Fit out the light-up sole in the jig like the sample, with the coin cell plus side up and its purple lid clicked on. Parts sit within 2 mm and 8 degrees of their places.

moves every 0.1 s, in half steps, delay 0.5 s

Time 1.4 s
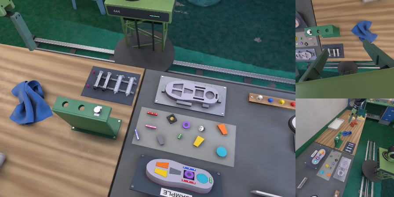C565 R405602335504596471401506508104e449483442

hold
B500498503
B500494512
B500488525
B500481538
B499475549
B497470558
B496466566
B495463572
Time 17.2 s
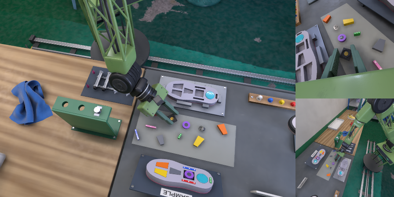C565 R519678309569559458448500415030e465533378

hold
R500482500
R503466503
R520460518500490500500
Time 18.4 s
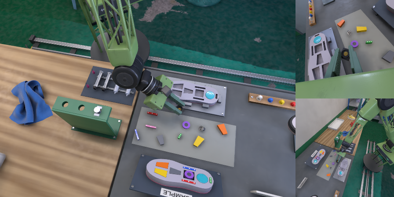C565 R527669316575560470463500407023e466527383

R536502540501460498500
R533504537500462500500
R530506534500468500500
R521508523500476500500
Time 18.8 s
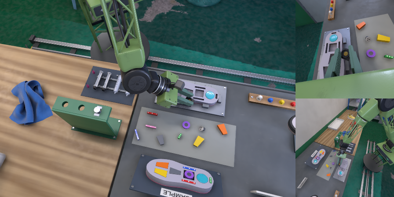C565 R536667324580560494493500400023e469528383

R513508514500486500500
R506504508500494500500
R503502503
hold
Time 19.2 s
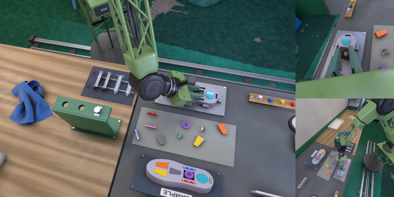C565 R544668333578560517521500402023e474532381

hold
R500500500
hold
hold
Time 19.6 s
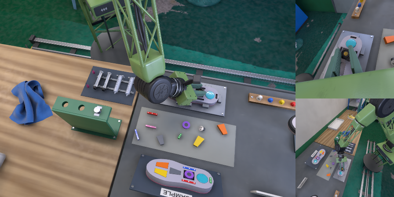C565 R546669336576560524530500405023e477534380

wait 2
R500502500500498500500
R500506500
R500508500502498499500
R500508500
R500508500
R499508502
R500506500
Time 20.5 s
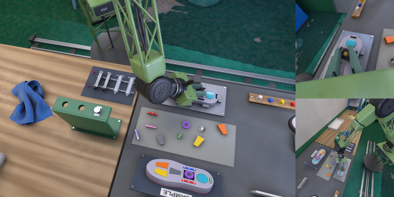C565 R546670336576560525531500405023e477535380

hold
hold
hold
R500500500500500500510
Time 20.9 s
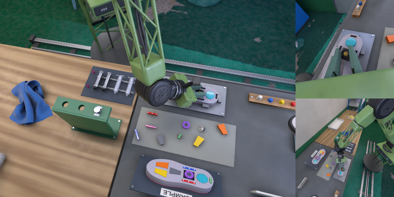C565 R546671336576559526532501405023e477536378

R500500500500500500507
hold
hold
R500494500
R500484500
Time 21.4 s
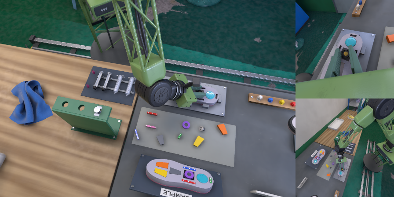C565 R546672336576559526531501405023e478537378

R500478487498500499500
R499482460496502499500
R498490435496504499500
R498496422495506496500
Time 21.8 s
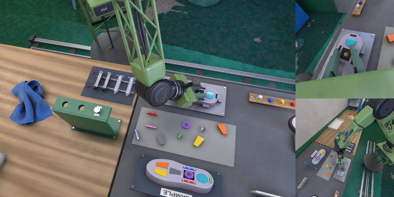C565 R546672336576559526531501405030e478537378

R497500418493506496500
R497502416491506495500
R500506421491506495500
R500512429492506498500
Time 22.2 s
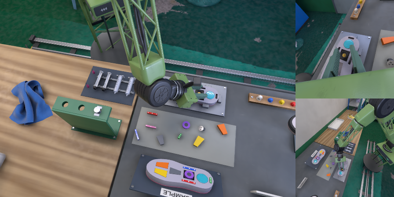C565 R546668332577559524531499405030e476536379

R499516446494506498500
R500516465
R499514481496502499500
R500508492
